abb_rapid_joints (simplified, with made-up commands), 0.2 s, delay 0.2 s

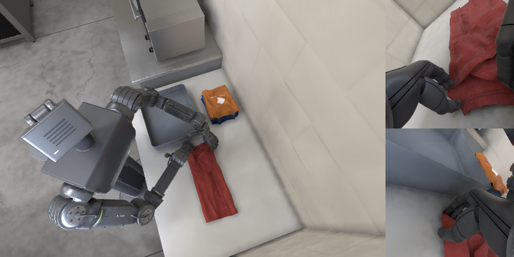R joints 29 -5 -82 76 -143 50 164, 278 225 13, 1 0 -100, -1 100 0, 29, tips 13 19 104, 17 60 105, 3 60 105, -10 60 102, -23 61 92. L joints -16 34 -2 104 47 -49 -24, 396 297 15, 1 -1 -100, -89 46 -1, 29, tips 13 -19 104, 17 -60 105, 3 -60 105, -10 -60 102, -23 -61 92. Torso joints 837. Base. Camera 492 -98 1208, -17 36 -92, 95 32 -5
T_ROB_R: MoveAbsJ [28.8,-5.3,-81.6,76.2,-143.3,50.1,164.5], v10, fine, tool0;
T_ROB_R: g_MoveTo 28.6;
T_ROB_R: Set_thumb [12.8,18.9,104.2];
T_ROB_R: Set_index [17.4,60.1,105.0];
T_ROB_R: Set_middle [3.0,60.0,104.7];
T_ROB_R: Set_ring [-10.2,59.7,102.0];
T_ROB_R: Set_little [-23.1,61.1,91.7];
T_ROB_L: MoveAbsJ [-16.1,34.3,-1.7,103.5,47.1,-49.1,-24.5], v10, fine, tool0;
T_ROB_L: g_MoveTo 28.6;
T_ROB_L: Set_thumb [12.6,-18.6,104.2];
T_ROB_L: Set_index [17.4,-59.8,105.2];
T_ROB_L: Set_middle [3.4,-59.7,105.2];
T_ROB_L: Set_ring [-10.5,-59.5,102.1];
T_ROB_L: Set_little [-23.3,-61.0,91.7];
Set_torso [837.0];
Set_base [0.0,0.0,0.0];

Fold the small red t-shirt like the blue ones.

T_ROB_R: MoveAbsJ [28.8,-5.5,-81.7,75.9,-143.4,50.3,164.5], v10, fine, tool0;
T_ROB_R: g_MoveTo 18.5;
T_ROB_R: Set_thumb [12.9,23.6,104.2];
T_ROB_R: Set_index [17.3,54.0,105.0];
T_ROB_R: Set_middle [3.0,53.8,104.6];
T_ROB_R: Set_ring [-10.2,51.7,102.0];
T_ROB_R: Set_little [-23.1,53.1,91.8];
T_ROB_L: MoveAbsJ [-15.9,34.2,-2.1,102.9,47.1,-49.4,-24.7], v20, fine, tool0;
T_ROB_L: g_MoveTo 17.0;
T_ROB_L: Set_thumb [12.7,-24.6,104.3];
T_ROB_L: Set_index [17.3,-54.9,105.1];
T_ROB_L: Set_middle [3.4,-52.2,105.2];
T_ROB_L: Set_ring [-10.5,-51.5,102.1];
T_ROB_L: Set_little [-23.4,-53.1,91.7];
Set_base [0.1,-0.1,0.0];
